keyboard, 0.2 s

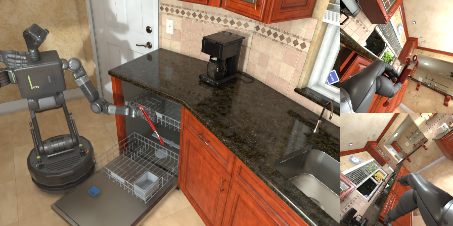R -727 546 1329, 96 10 27, 28 -13 -95, 96, tips 15 -12 123, 21 106 124, 4 106 125, -13 107 122, -28 104 102. L -111 948 1360, 17 0 -99, -79 61 -13, 6, tips 16 -39 123, 22 -60 125, 4 -59 123, -12 -57 122, -28 -59 109. Camera 1667, 1 55 83, 100 -2 0

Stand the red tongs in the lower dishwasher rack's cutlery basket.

L> a4 f41 w6 q4 j7 x6
